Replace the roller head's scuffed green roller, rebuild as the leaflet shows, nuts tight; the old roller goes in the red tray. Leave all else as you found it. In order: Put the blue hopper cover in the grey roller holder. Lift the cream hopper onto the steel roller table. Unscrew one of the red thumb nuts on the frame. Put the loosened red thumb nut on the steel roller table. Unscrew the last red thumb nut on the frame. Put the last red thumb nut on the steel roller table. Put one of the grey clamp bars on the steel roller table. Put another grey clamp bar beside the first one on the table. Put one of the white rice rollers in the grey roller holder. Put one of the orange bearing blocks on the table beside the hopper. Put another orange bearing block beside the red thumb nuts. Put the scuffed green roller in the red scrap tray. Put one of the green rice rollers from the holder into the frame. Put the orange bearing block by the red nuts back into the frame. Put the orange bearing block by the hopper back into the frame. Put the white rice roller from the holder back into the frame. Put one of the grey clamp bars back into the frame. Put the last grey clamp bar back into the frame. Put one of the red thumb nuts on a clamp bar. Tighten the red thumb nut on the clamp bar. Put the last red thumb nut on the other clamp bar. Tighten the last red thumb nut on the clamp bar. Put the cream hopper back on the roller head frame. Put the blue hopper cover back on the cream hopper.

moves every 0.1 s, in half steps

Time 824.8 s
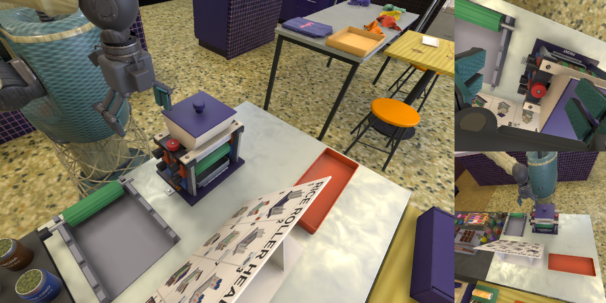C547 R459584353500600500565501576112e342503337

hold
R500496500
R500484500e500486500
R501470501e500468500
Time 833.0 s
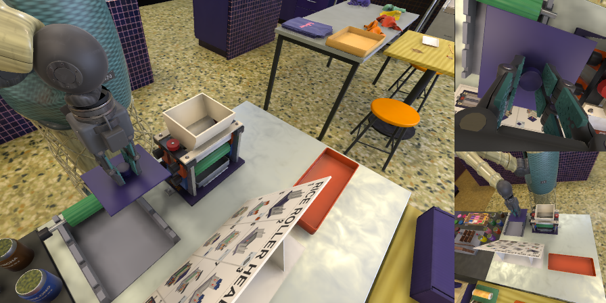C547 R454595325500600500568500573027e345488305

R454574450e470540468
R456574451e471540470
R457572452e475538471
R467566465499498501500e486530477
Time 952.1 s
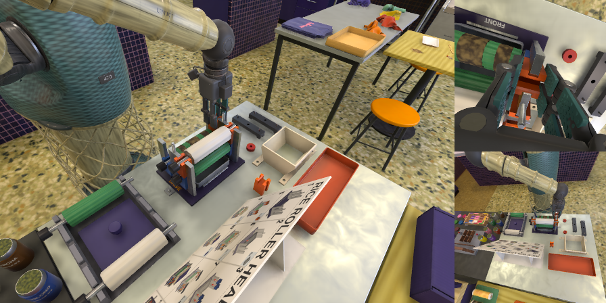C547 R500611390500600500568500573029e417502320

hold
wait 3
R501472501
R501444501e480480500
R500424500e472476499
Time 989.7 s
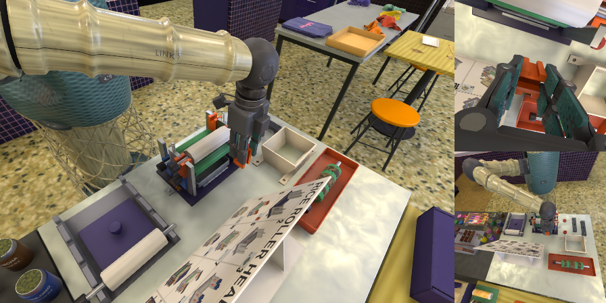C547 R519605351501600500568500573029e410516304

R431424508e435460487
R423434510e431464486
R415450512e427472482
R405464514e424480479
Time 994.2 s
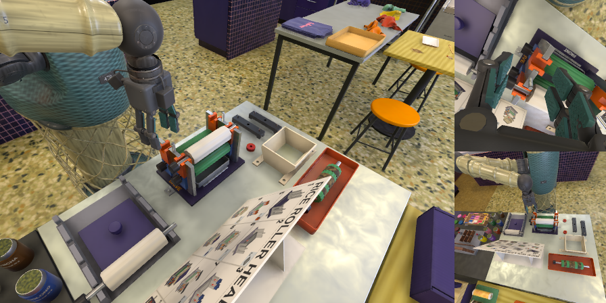C547 R467593351500600500544500590058e367513289

R490498432500462500500e459536475
R490506432500462500500e461542474
R490514435500462500500e464540477
R490524438499462501500e469538480
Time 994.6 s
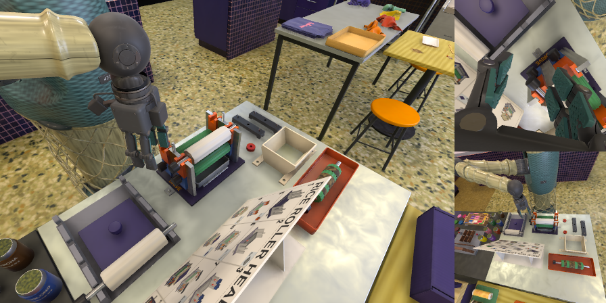C547 R465595336500600500516500599058e359522283

R489532439499462501500e469540480
R491536439499462499500e472540482
R491536442499462499500e473538484
R491534442499462501500e475536485
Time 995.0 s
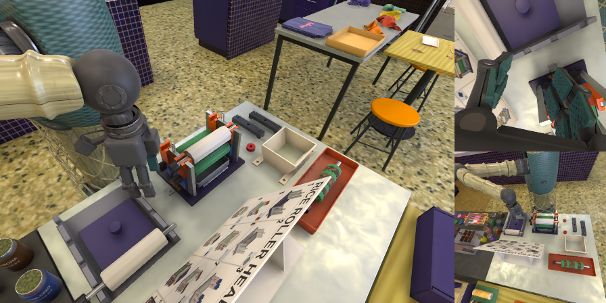C547 R463603323500600500487500599058e352530279

R491536442499462501500
R491534439499462499500
R489536439499462499500
R490536440500462500500
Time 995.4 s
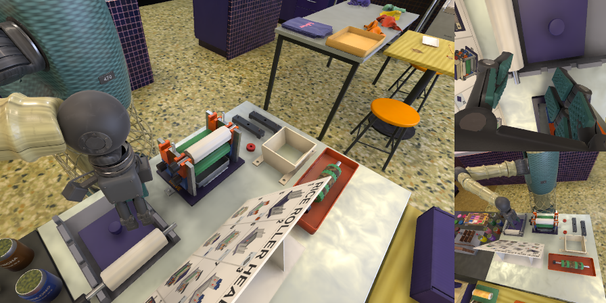C547 R461611309500600500460500591058e347537277

R493534440499462501500
R493536443497462500500e480532491
R491538447499462499500
R491542456500464500500
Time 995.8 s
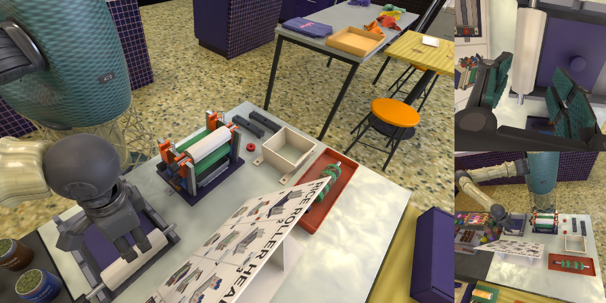C547 R459619297500600500435500576058e342544275

R495540469500468500500
R499524484499480499500
hold
hold
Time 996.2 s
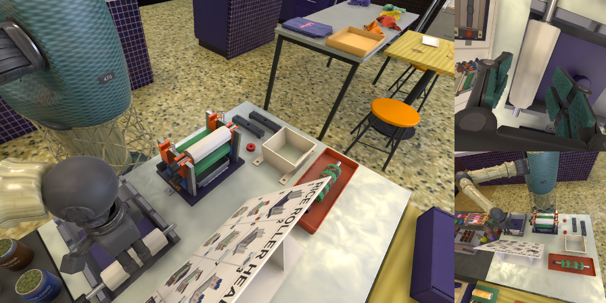C547 R459623294500600500427500568058e341547275

hold
hold
R500500503
hold
R501500504
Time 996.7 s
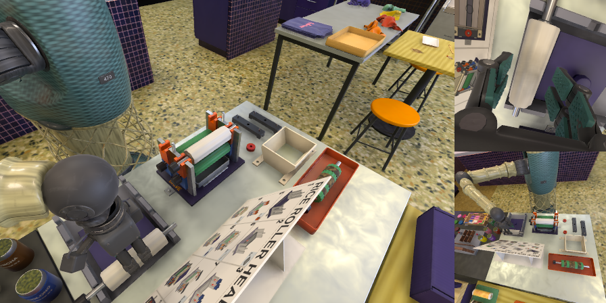C547 R459623294500600500427500568058e341546275

hold
hold
hold
R500516500499500501500
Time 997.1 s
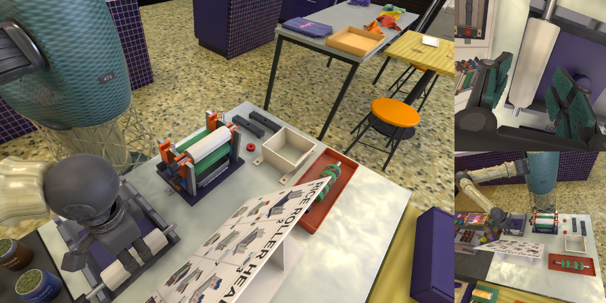C547 R459624294500600500427500568058e342546275

R499534501
R499542501e507518496
R500538500
R500532500
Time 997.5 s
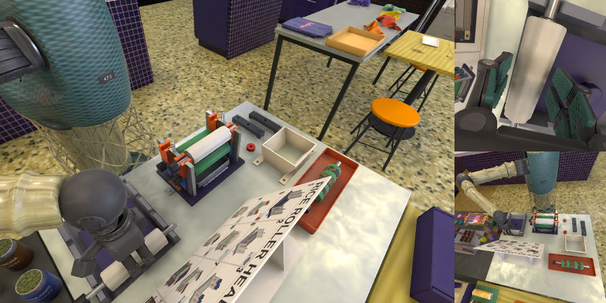C547 R459632294499600499427500568058e343549274

R501522501500500500500
R500510503
R499502501
R499500501500500500460
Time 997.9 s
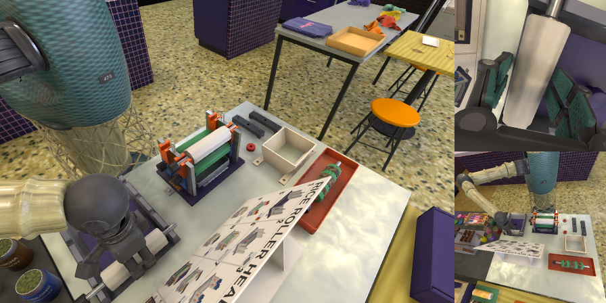C547 R459635294499600499427500568058e344550274

R500500500500500500460
R500500500500500500460
R500500500500500500490
R501500501500500500490
R501500501500500500490
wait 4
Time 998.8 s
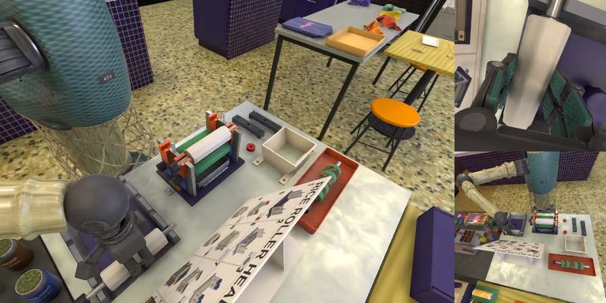C547 R459635294499600500427500568045e344550274

R500476500
R500452500
R500432503e490484504
R503422509e493482504
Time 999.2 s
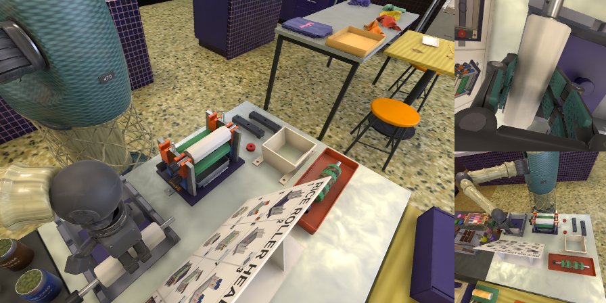C547 R459625294499600500427500568045e342547274

R509414524
R517410547
R523414570
R527420583e539458512
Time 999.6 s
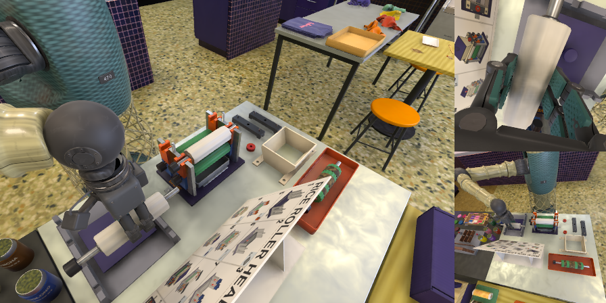C547 R462606305499600499427500568045e345539276

R528428587
R529432588
R531438593e552452519
R531446598e556456521
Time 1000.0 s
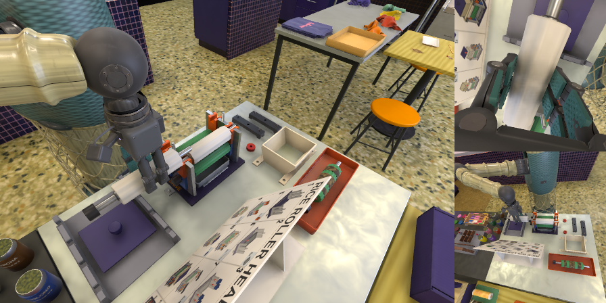C547 R468593325499600499427500568045e356529280

R533462601e563458522
R535478605e573460527
R536492610e574462528
R536496610501500499500e579466533
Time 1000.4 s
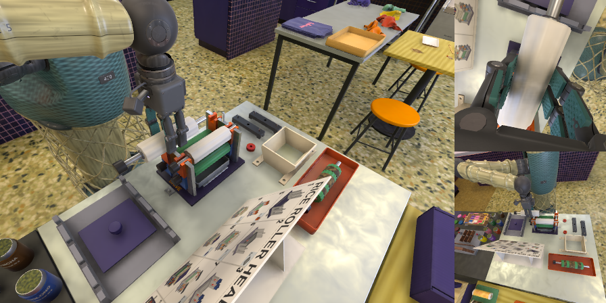C547 R476589347499600499427500568045e371520286

R536498610e580468537
R535502608e583470540
R532524597e580482537
R527548583e574496531
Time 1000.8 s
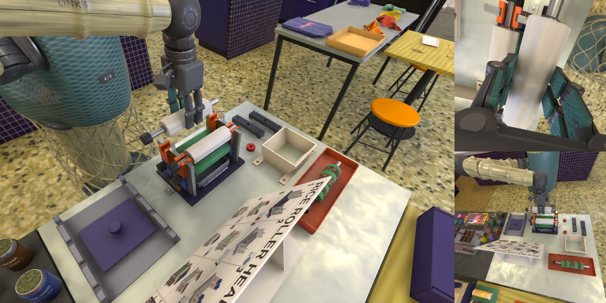C547 R483593369499600499427500568045e389514294

R516564548e552514514
R505562517e530524499
R501540501e511518495
hold
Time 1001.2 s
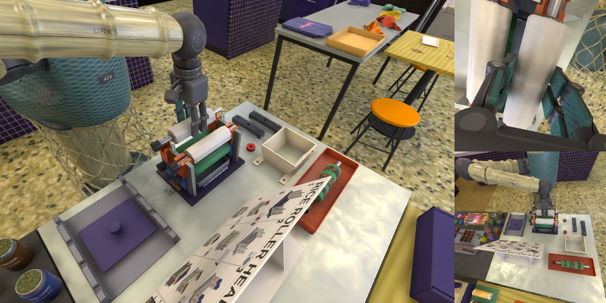C547 R484603373500600500427500568045e397517296

hold
R499496501
hold
hold
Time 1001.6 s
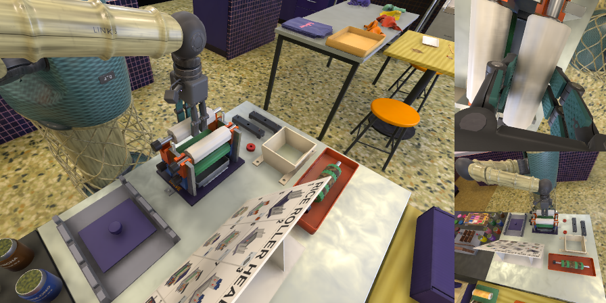C547 R484603374500600500427500568045e396517296

R499498499
R499498499
hold
hold
hold
